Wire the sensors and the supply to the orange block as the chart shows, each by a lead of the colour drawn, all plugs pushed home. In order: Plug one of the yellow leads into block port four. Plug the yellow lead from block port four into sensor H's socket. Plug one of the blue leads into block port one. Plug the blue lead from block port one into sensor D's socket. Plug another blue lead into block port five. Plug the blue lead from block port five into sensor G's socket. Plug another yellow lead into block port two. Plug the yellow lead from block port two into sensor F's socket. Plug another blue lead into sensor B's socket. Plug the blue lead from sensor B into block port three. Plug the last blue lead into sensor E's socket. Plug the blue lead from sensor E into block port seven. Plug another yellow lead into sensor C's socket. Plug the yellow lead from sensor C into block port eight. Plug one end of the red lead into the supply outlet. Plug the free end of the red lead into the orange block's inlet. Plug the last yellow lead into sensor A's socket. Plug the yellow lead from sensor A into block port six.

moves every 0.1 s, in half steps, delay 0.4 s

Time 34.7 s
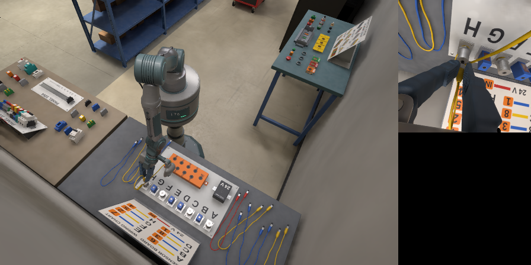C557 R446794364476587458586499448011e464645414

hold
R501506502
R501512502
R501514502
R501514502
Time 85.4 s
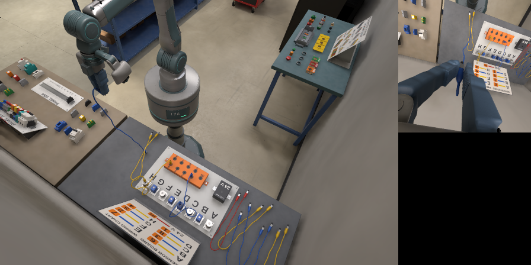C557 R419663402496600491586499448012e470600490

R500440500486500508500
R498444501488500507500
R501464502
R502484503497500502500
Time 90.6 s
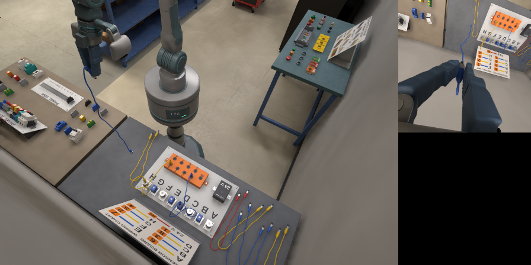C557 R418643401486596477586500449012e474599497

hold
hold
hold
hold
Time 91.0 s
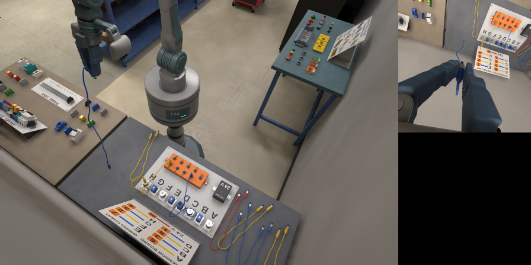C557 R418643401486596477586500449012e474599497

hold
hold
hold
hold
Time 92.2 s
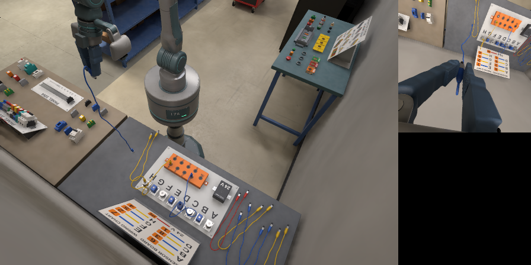C557 R418643401486596477586500449012e474599497

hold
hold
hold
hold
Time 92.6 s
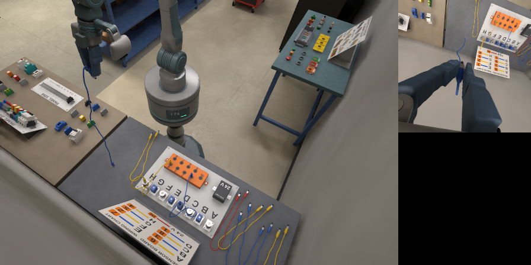C557 R418643401486596477586500449012e474599497

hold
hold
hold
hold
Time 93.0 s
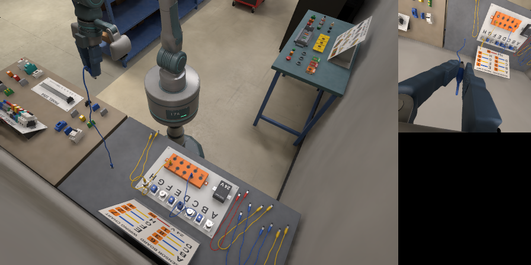C557 R418643401486596477586500449012e474599497

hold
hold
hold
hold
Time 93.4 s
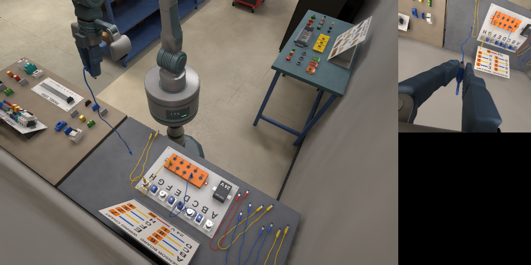C557 R418643401486596477586500449012e474599497

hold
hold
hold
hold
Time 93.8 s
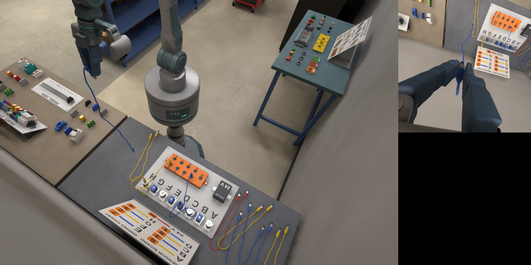C557 R418643401486596477586500449012e474599497

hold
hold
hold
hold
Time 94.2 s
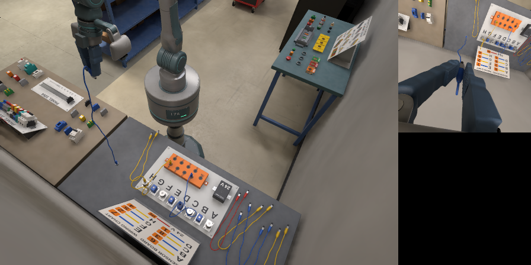C557 R418643401486596477586500449012e474599497

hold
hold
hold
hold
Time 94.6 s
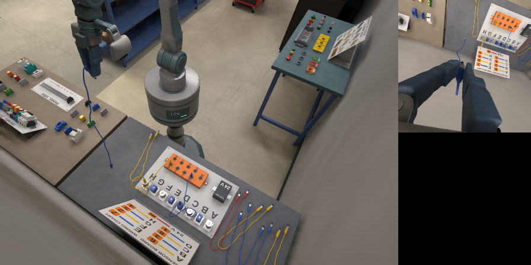C557 R418643401486596477586500449012e474599497

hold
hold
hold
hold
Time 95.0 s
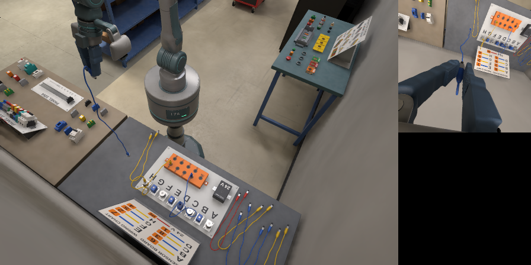C557 R418643401486596477586500449012e474599497

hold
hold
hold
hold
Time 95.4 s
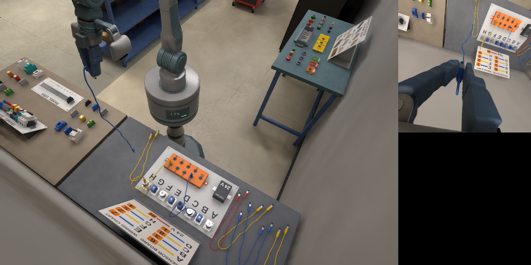C557 R418643401486596477586500449012e474599497

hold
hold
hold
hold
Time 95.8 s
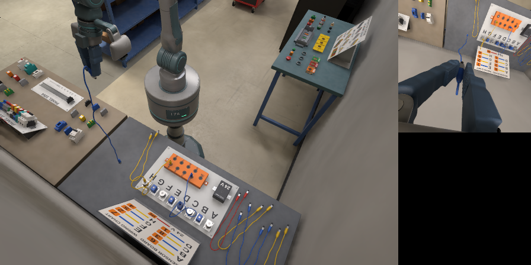C557 R418643401486596477586500449012e474599497

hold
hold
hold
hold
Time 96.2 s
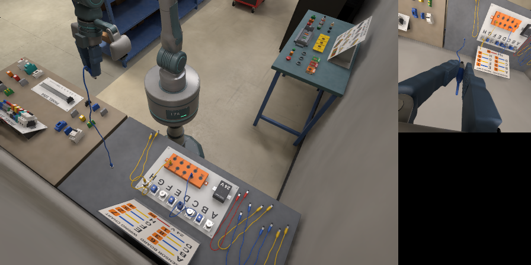C557 R418643401486596477586500449012e474599497

R490498511
R476500519502500499500
R467506522
R467512522502500499500
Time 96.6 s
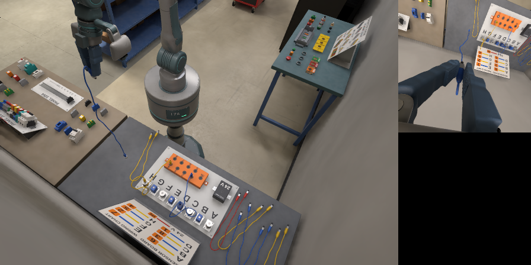C557 R418643401486596477586500449012e474599497

R467518522
R469522523503500501500
R469528523
R469534523502502499500
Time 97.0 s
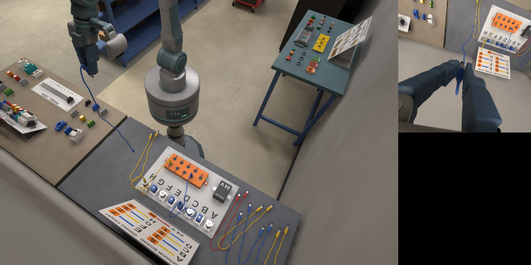C557 R413644404487596477586499449012e473599496

R468540521502502499500
R468540521
R468542521503500501500
R470542523
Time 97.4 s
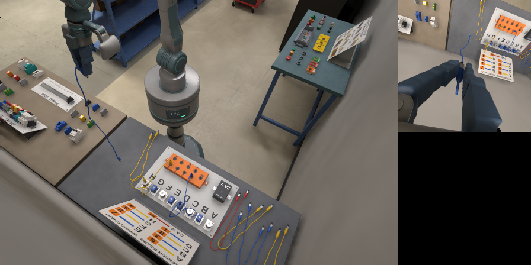C557 R406650408488597479586500449012e472599495

R468538524502500499500
R469532523502500499500
R469522523504500500500
R470516520
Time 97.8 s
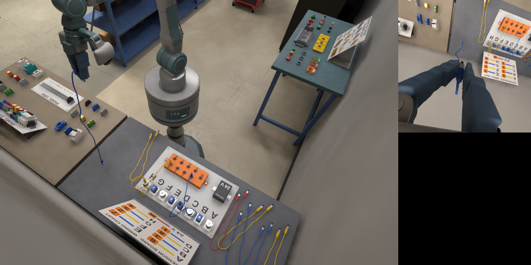C557 R399659411488597480586500449012e471599494

R480506514
hold
hold
hold
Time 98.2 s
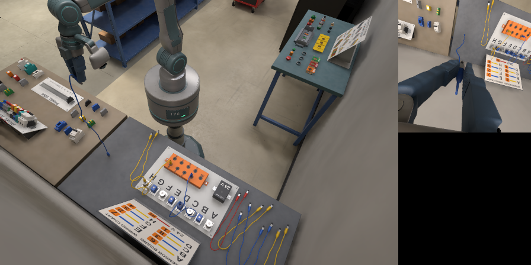C557 R392666415489598482586500449012e468600492

hold
hold
R528498504499496498500
R560498506499490498500
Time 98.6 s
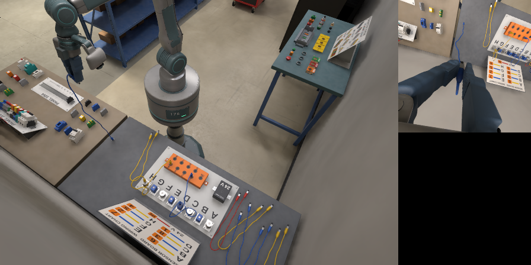C557 R390666416489598482586500449012e468600492

R591498509500484500500
R608498508502482499500
R615500508501478497500
R614502507501476497500
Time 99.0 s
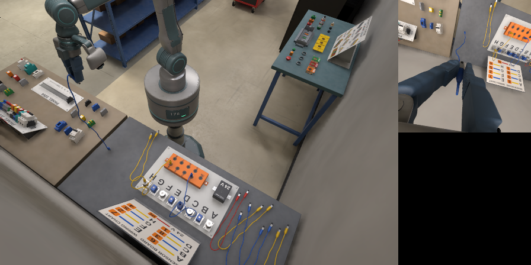C557 R393667416490598482587500450012e470599494

R612508508501474497500
R612516509502474495500
R610530508506472494500
R606540508510470491500
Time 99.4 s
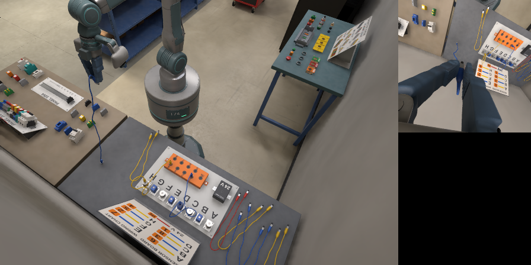C557 R415667417492598481593501463012e480600505

R600552508514470491500
R595560509516472489500
R587572508519474490500
R581578507517480489500
